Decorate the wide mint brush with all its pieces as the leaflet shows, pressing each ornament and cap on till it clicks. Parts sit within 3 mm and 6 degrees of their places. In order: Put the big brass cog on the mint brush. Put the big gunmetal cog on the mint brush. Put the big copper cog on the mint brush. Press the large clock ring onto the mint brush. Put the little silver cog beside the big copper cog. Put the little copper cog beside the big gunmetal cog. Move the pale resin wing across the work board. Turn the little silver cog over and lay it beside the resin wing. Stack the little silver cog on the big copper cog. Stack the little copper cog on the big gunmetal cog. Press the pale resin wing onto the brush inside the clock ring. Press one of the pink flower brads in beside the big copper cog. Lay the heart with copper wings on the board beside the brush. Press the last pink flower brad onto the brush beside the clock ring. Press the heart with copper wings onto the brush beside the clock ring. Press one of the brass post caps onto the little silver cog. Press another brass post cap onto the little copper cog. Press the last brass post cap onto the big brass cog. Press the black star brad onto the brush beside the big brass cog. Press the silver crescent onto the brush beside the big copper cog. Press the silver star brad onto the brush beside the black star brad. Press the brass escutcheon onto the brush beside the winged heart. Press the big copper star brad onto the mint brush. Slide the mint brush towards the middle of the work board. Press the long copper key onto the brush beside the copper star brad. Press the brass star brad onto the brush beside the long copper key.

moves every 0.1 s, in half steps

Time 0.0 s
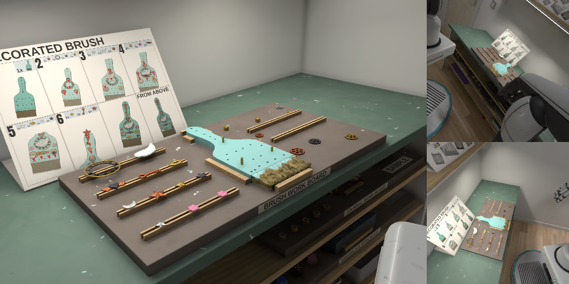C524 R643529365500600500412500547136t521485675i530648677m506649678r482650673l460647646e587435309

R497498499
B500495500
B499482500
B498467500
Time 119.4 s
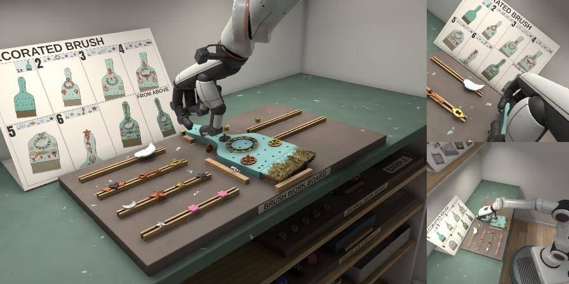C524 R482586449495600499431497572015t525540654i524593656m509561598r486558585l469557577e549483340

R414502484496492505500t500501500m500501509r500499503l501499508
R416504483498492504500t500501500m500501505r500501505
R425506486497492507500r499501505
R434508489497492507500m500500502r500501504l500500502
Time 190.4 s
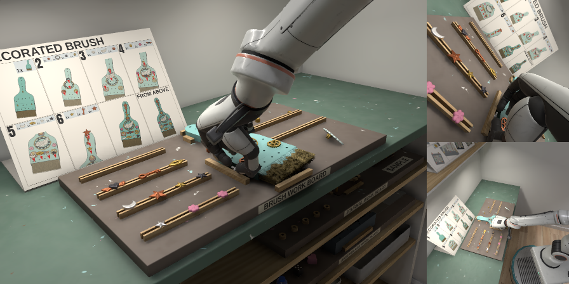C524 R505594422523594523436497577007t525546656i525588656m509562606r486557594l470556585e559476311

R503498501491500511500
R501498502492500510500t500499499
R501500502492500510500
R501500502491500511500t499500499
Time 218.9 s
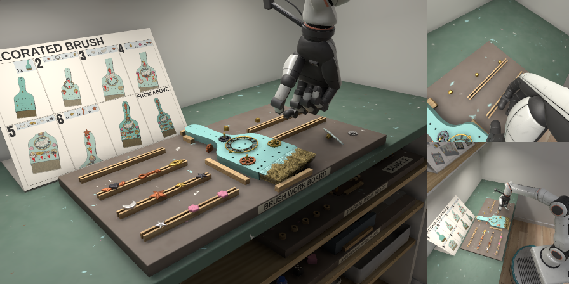C524 R532582458454585474548548573014t525541655i524592656m509562605r486557594l470556584e558486347

R453496488513466491500
R453498488513466491500
R452498487513466491500
R452496487514466493500
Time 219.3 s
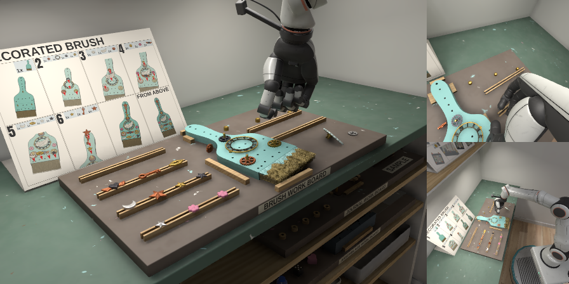C524 R523582456469591472530537588014t525541655i524592656m509562605r486557594l470556584e555485344

R452496487514468493500
R451498485514468493500
R451496485514466493500
R451496485515466494500
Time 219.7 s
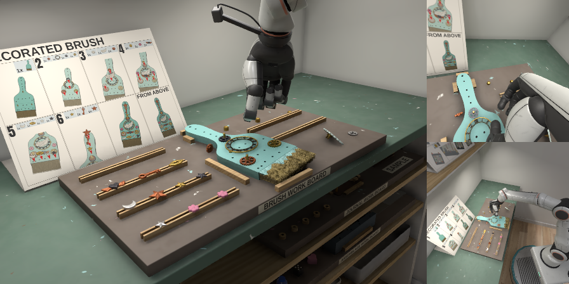C524 R513582453482595476508526596014t525541655i524592656m509562605r486557594l470556584e553483340

R454496485515468494500
R455498484515468494500
R453496484517466493500
R454494485518466495500
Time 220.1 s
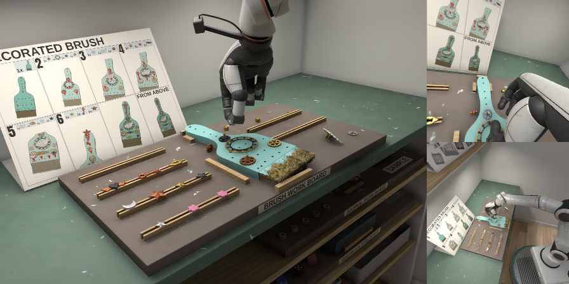C524 R503582451492598484484515598014t525541655i524592656m509562605r486557594l470556584e551482337

R455488484519468496500
R463486484519470496500
R472486488517476496500
R483490492512484497500
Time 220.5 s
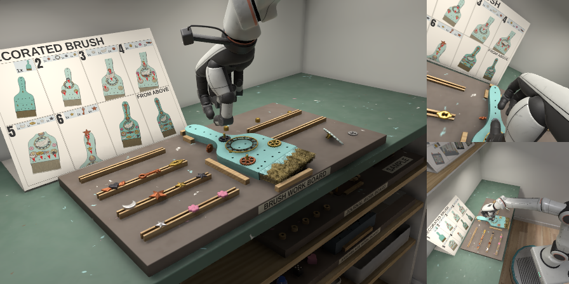C524 R495580449499600497463502593014t525541655i524592656m509562605r486557594l470556584e551480332

R492492496507492500500
hold
hold
hold
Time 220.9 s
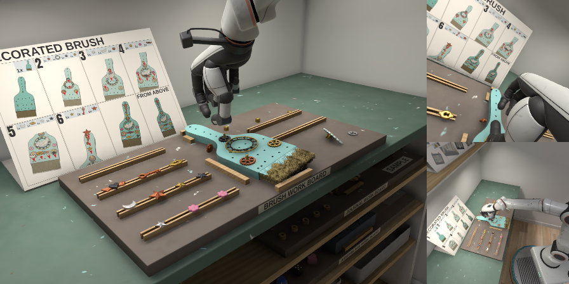C524 R494579449500600500459499591014t525541655i524592656m509562605r486557594l470556584e551480331

hold
hold
hold
R502498499
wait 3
Rt505502501i500504502m499500502
Rt535520502i497528511m499501520r499499507l500500502
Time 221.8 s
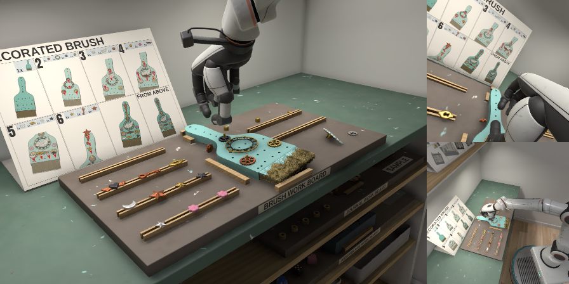C524 R494579449499600500460500591014t525541655i524592656m509562605r486557594l470556584e551480331

Rt560545491i498567508m496542565r497514549l500498519
Rt561568472i509594486m496616562r490573576l490530557
Rt531577455i514577473m498644520r490636544l475590553
Rt494566456i511536480m501607479r493625501l473610519
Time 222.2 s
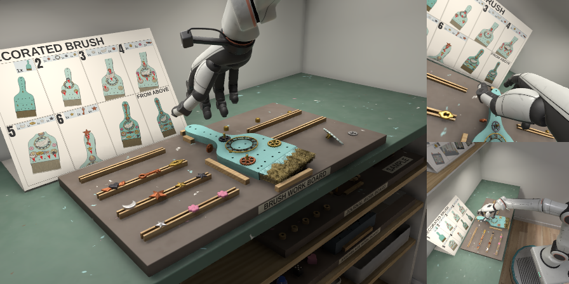C524 R494579449499600500460500591049t597608632i530689652m504667677r477627672l461586643e551480331

R503498498t484538474i507513488r499571474l480587480
Rt490513492i502499501m501508493l494535478
Rt498490508i493471524m499471518r500491507l499508493
Rt492469518i487423540m499404522r503434524l503473517
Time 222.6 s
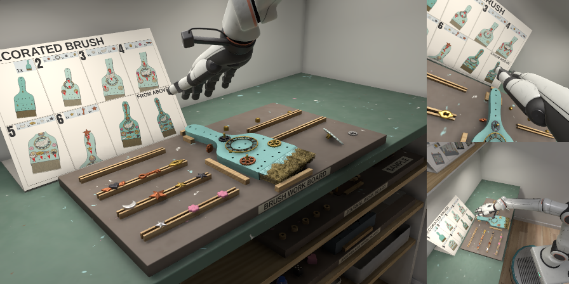C524 R494579449499600500460500591034t583643610i534693649m506703657r476695649l442670625e551480331

Rt476449517i489386531m502363476r507376495l516413516
Rt459437502i497401510m504390436r509380441l524390474
Rt461448491i501446495m504450436r507431430l520419447
Rt474471490r503483456l513472447
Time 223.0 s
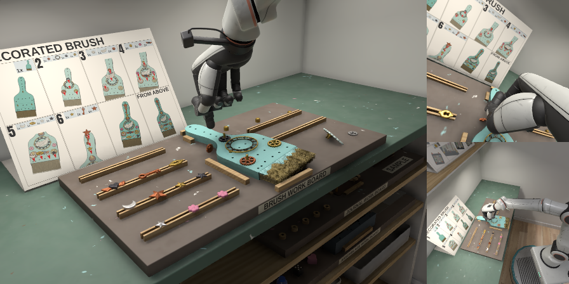C524 R494579448500600500460500591000t545577621i524573679m509563615r485558611l464557610e551480331

Rt489488495i500494498m500499491l505497476
Rt497497498i500498499r500500492l502500491
R501504494500496500500t498497498i500498499m500500498
R503514486500490500500t496497498i500501501
